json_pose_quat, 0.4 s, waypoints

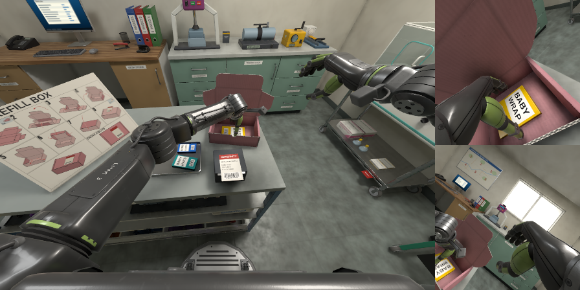R 516 -267 1182, 61 23 -76, 72 25 65, 52, tips 15 13 124, 21 81 125, 4 80 125, -12 81 122, -28 83 109. L 644 -93 898, 0 0 -100, -99 12 0, 96, tips 15 10 124, 21 -102 125, 4 -104 125, -13 -102 122, -27 -100 104. Base. Head 0 49. Camera 103 -3 1386, 66 0 -75, 0 -100 0
{"right": {"position": [0.516, -0.267, 1.182], "rotation": [0.195, 0.541, 0.767, 0.284], "gripper": 0.052, "thumb": [0.015, 0.013, 0.124], "index": [0.021, 0.081, 0.125], "middle": [0.004, 0.080, 0.125], "ring": [-0.012, 0.081, 0.122], "little": [-0.028, 0.083, 0.109]}, "left": {"position": [0.644, -0.093, 0.898], "rotation": [0.002, -0.664, 0.747, 0.001], "gripper": 0.096, "thumb": [0.015, 0.010, 0.124], "index": [0.021, -0.102, 0.125], "middle": [0.004, -0.104, 0.125], "ring": [-0.013, -0.102, 0.122], "little": [-0.027, -0.100, 0.104]}, "base": [0.000, 0.000, 0.000], "head": [0.001, 0.850]}

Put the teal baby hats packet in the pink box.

{"right": {"position": [0.514, -0.267, 1.182], "rotation": [0.193, 0.544, 0.767, 0.279], "gripper": 0.051}, "left": {"position": [0.611, -0.053, 0.947], "rotation": [0.001, -0.664, 0.747, 0.002], "gripper": 0.079, "thumb": [0.015, -0.001, 0.125], "index": [0.022, -0.094, 0.126], "middle": [0.005, -0.097, 0.125], "ring": [-0.013, -0.092, 0.122], "little": [-0.027, -0.094, 0.108]}}
